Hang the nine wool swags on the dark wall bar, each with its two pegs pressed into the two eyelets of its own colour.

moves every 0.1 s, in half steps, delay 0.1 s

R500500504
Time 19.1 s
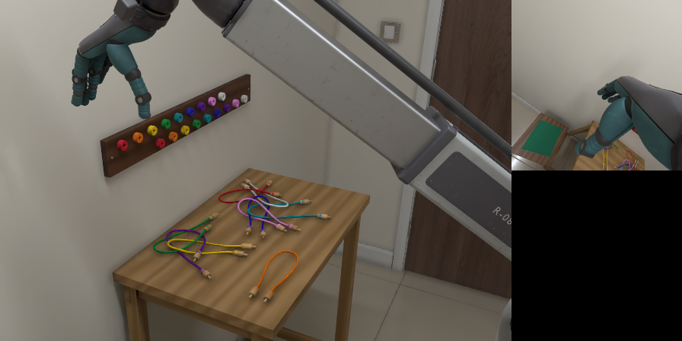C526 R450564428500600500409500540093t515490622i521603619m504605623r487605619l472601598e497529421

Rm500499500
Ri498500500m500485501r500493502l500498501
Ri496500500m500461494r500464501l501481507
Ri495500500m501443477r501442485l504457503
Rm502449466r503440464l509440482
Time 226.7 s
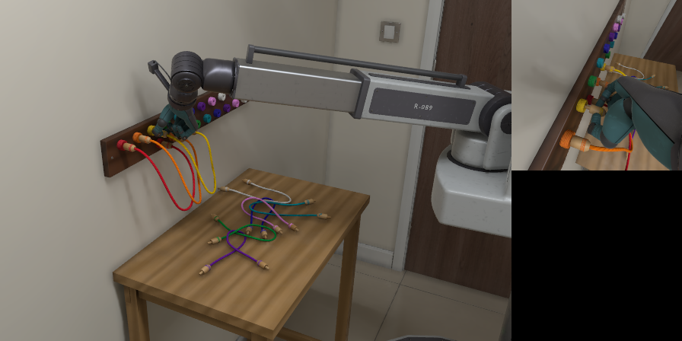C526 R443624552439579498542534584000t516536604i520559604m507532569r492528563l483531555e489582533

Rt505520487i504479484m500500501
Rt506523484i505477481
Rt506525482i506476479
Rt506528478i507474476
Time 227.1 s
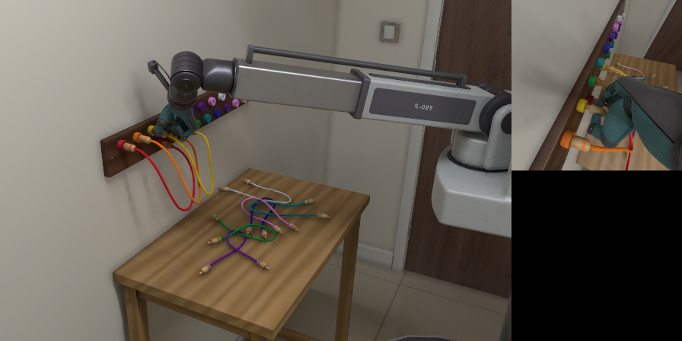C526 R443624552439579498542534584000t516536604i519559604m507532570r492529564l483531556e489582533

Rt506529477i507474475
Rt507530476i508473474
R494502507502500499500t507531474i508472472
R493504508
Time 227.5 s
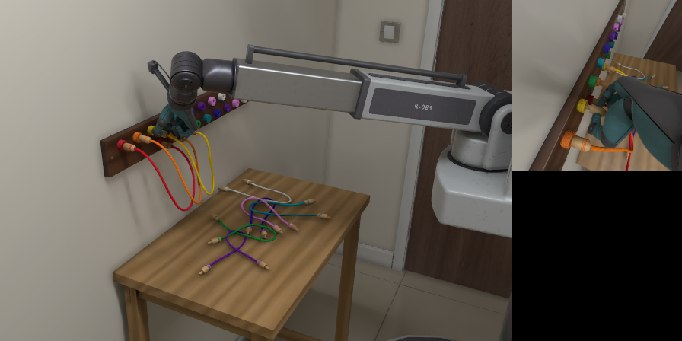C526 R443624552439579498542534584000t516536604i519559603m507532570r492529564l483531556e489582533

R493500508
R493494508
R490496507
R488500508
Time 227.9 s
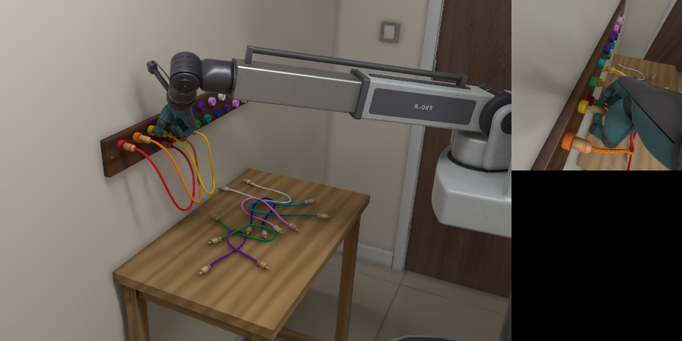C526 R443624553439579499542534584000t514537604i519560603m507532570r492529564l483531556e488582533

R486502508
R487500506
R489500505
hold
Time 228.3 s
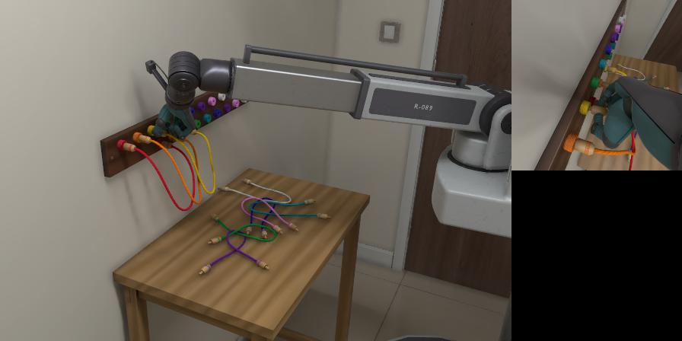C526 R442624553439579499542534584000t513538603i519560603m507532570r492529564l483531556e487582533

hold
hold
hold
hold
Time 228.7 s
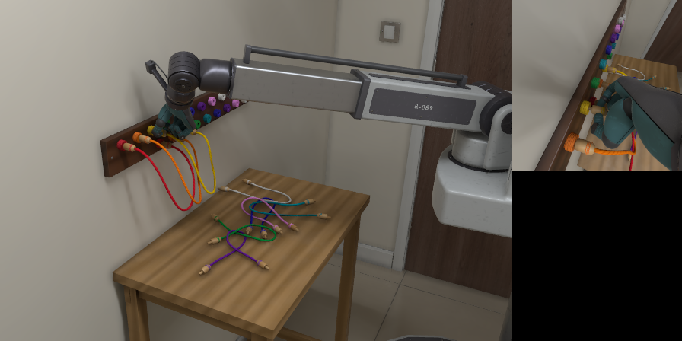C526 R442624553439579499542534584000t512538603i519560603m507532570r492529564l483531556e487582533

hold
hold
hold
hold
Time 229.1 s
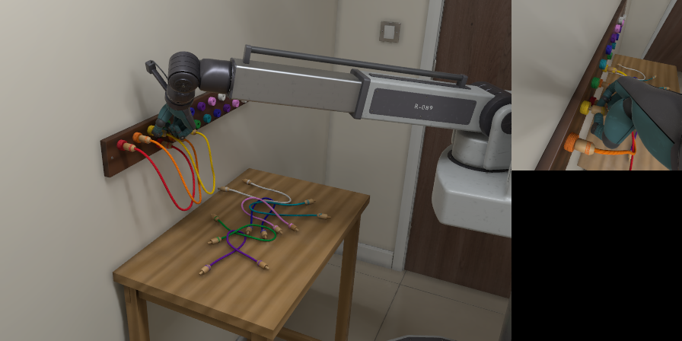C526 R442624553439579499542534584000t512538603i519560603m507532570r492529564l483531556e487582533

hold
hold
hold
R491500504
R493500503t510529476i507472475l500500501
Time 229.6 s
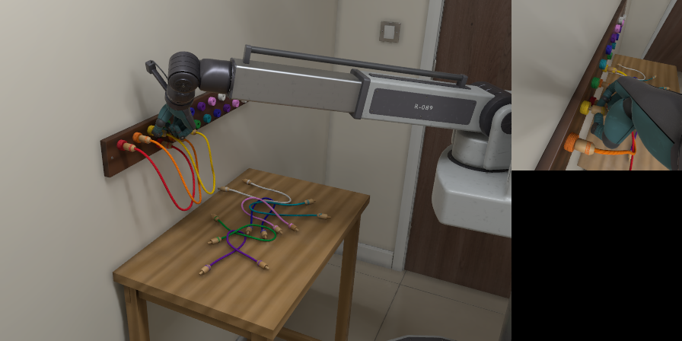C526 R442624553439579499542534584000t512538603i519560603m507532570r492529564l483531556e487582533

Rt508521483i505477483m500500503r499500503l500500502
Rt505505496i501493497m500502507r500499506l500500508
Rt505491500i499507502m500502512r499501509l500500508
Rt505487501i498510503m499503512l500501510
R495500504t504487501i499510502r500501505
Rt501494501i499505501m500501505r500501503l500501506
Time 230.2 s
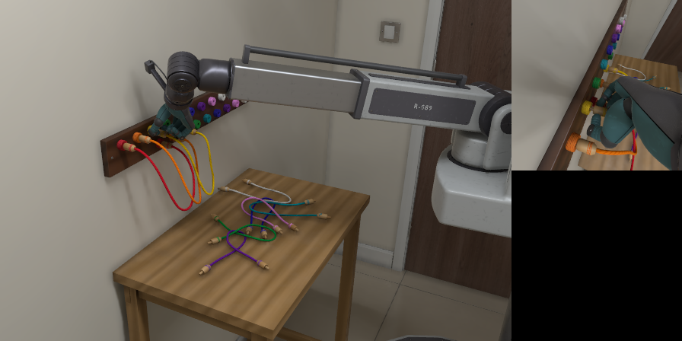C526 R441624554439579499542534584004t517531603i518566604m507534581r492529573l482531565e487582534

Rt500499500i500501500m500502504r500501503l500501502
R503500501t499502500i500498500m500502504l500501502
R512498492r500501501
R520496487i500499500
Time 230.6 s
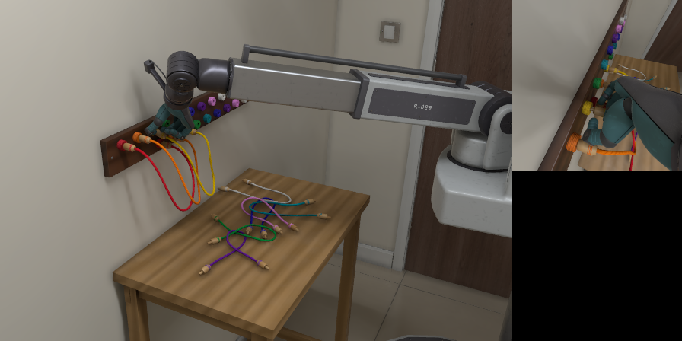C526 R441624553439579499542534584013t517526604i517570606m506536587r492531578l482532570e488582533

R516498491
Rm500500499
hold
hold
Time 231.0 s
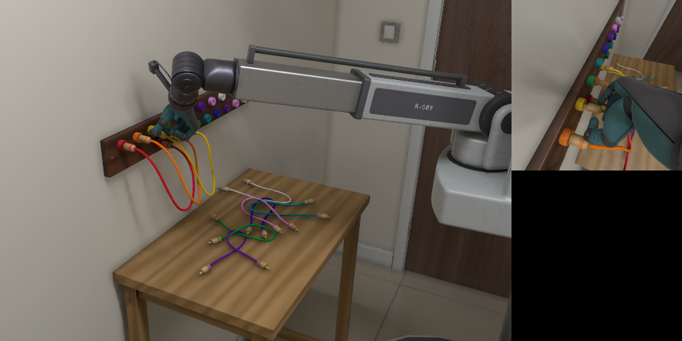C526 R444624551439579499542534584012t517526604i517569606m506537588r492531578l482532570e490582532

R505504502
R507508501t500501500i500498500
R507506501t500505499i500495499
hold
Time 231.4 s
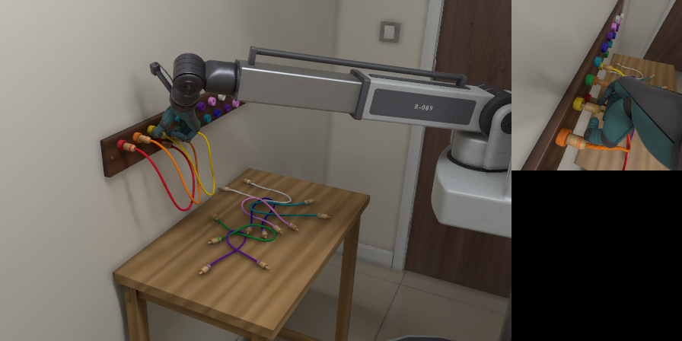C526 R445625551439579499542534584011t517527604i518568606m506537587r492531578l482532570e490582532

Ri501495499
Ri501495499
Ri501495499
Rt501502500i500501500
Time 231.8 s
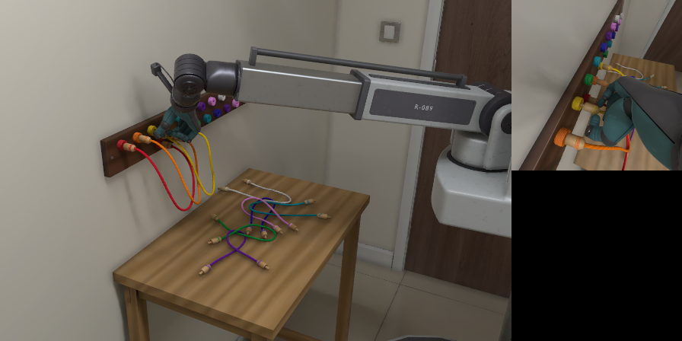C526 R445625551439579499542534584003t517532603i519562604m506537587r492531578l482532570e491583532

Rt500503501
Rt500504501
Rt500504500
R499500503
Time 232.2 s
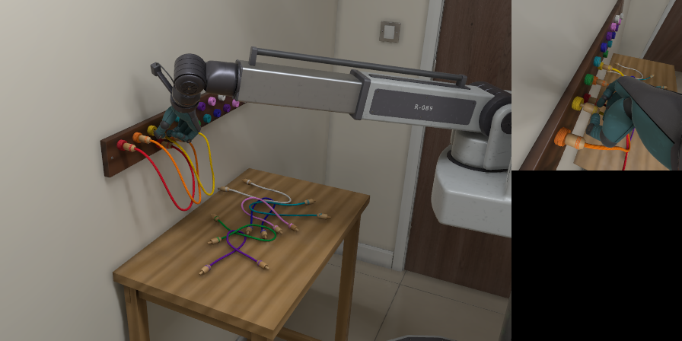C526 R445625551439579499542534584000t517535604i518564605m506537587r492531578l482532570e491583532

Rt500500499i500497499m500499499r500500499
Rt501502498i501494498m500498496r500499496l501499498
Rt501504497i501493497l502499496
Rt500502499i500497499m500498496r500499496
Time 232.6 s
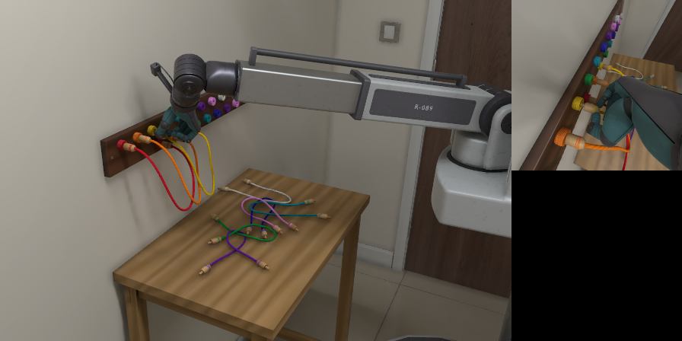C526 R445625551439579499542534584000t518536603i519562604m506535585r492531576l482532569e491583532

Rt500504499i500497499m500498496r500499496l502499496
Rt500505498m500498496r500499496l501499496
Ri501496498m500499496r500499496l501499496
Rm500499496r500499496l501500496
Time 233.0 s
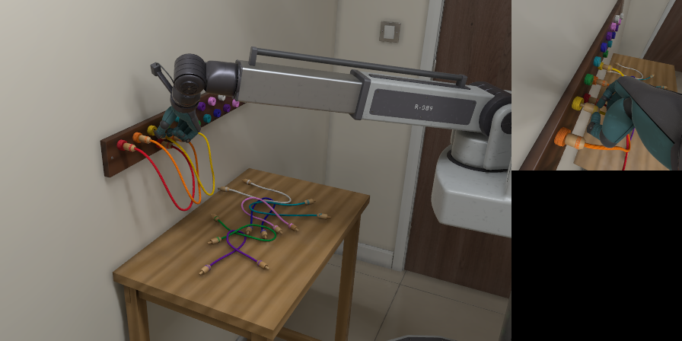C526 R445625551439579499542534584000t517536604i518561604m506533580r492530572l483530563e491583532

Rt501506497i501494497m500499496r500499496
R495496504t501510495i501491495m500499496r500499496
R494494505t501512493i502489494m500499496r500499496l500500498
R490494507t502513493m500500496r500500496
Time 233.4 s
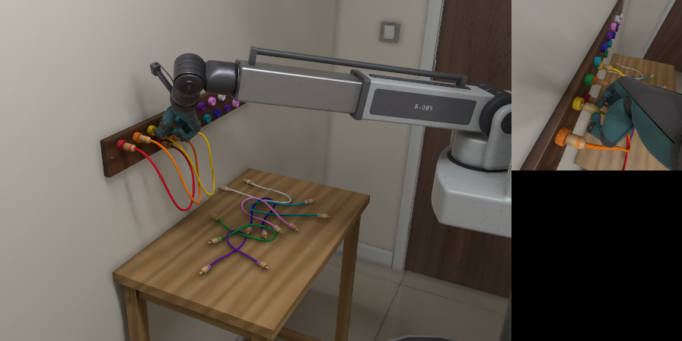C526 R445625551439579499542534584000t516537604i519560603m507532575r492528568l484530560e490582532

R488498508t503514491i502488494l500501498
R488500508t504516490i503487493m500500497r500500497
R488500508t505516489i503486492
Rm500500498r499500498
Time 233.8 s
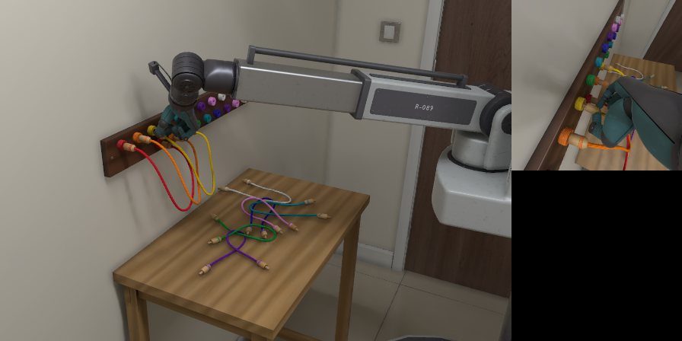C526 R444624551439579499542534584000t515537604i518561604m507532571r492528565l483531557e489582532

Ri503485491
hold
hold
R494502505
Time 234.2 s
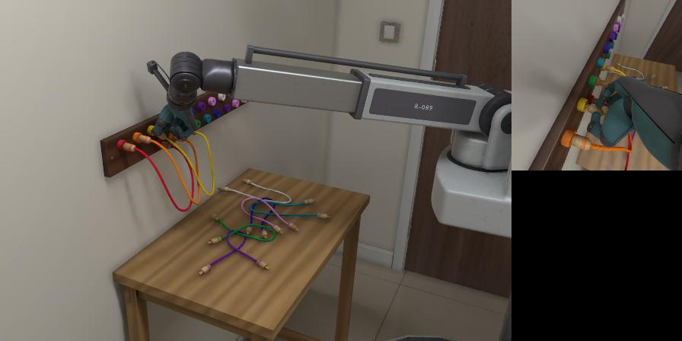C526 R443624552439579499542534584000t518537604i520560604m507532570r492528564l483531557e489582532

R490504507
hold
R494502505
hold
